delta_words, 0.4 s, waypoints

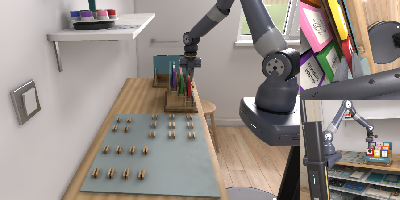R 209 406 1193, 0 100 0, 100 0 -8, 11. Base. Camera 581, -1 40 91, 100 2 0

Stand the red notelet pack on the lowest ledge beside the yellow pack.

R down 1 near 2 tipaway 0 close 2 B500500500
